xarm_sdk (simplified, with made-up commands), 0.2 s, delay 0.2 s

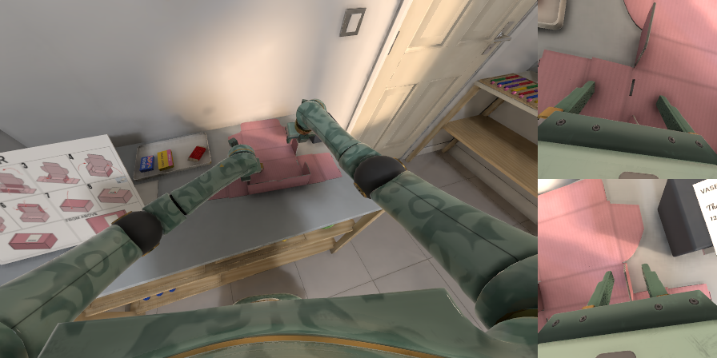R 709 -161 839, 44 6 -89, 12 -99 -1, 50. L 582 57 798, 49 7 -87, 14 -99 0, 108. Base. Camera 140 -5 1356, 58 -4 -81, -8 -100 0
right.set_servo_cartesian([709.2, -160.6, 838.9, -179.5, -26.6, 6.5])
right.set_gripper_position(383)
left.set_servo_cartesian([581.7, 56.9, 798.0, 179.9, -29.9, 8.1])
left.set_gripper_position(836)
base.move(0.0, 0.0, 0.0)

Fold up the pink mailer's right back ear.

right.set_servo_cartesian([710.7, -160.9, 837.3, -179.8, -26.6, 6.5])
right.set_gripper_position(336)
left.set_servo_cartesian([580.0, 56.8, 784.8, 179.9, -30.2, 7.8])
